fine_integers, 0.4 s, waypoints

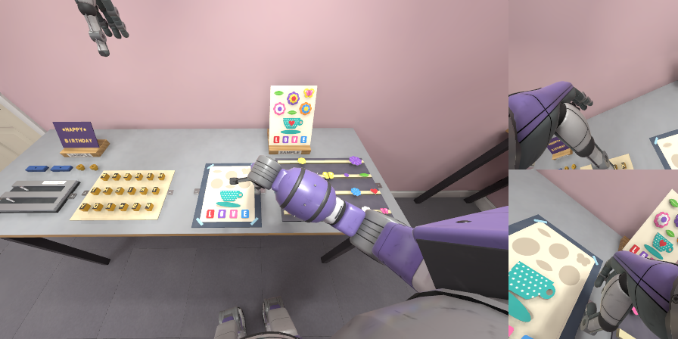R 432 -94 56, -5 1 -100, 98 -18 -5, 18, tips 17 23 106, 17 69 108, 6 43 74, -10 40 66. L 553 182 492, 0 0 -100, -100 0 0, 96, tips 15 12 123, 21 -106 124, 4 -106 125, -13 -107 122. Base. Head -11 52. Camera 87 -15 595, 61 -12 -78, -20 -98 0
43176,-9362,5552,-23776,-19874,542,1798,1663,2303,10644,1701,6888,10756,634,4313,7369,-1000,4011,6647,55251,18196,49160,22192,-22214,54,9600,1508,1202,12308,2107,-10567,12423,400,-10620,12530,-1252,-10691,12154,0,0,0,-1984,8995

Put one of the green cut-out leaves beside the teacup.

42682,-26020,5720,-23971,-19865,338,1505,1669,2489,10642,1719,6815,10738,634,4313,7469,-1001,4015,6583,55247,18212,49174,22198,-22217,52,9600,1508,1202,12308,2107,-10567,12423,400,-10620,12530,-1252,-10690,12154,3,-2,1,-1975,8993
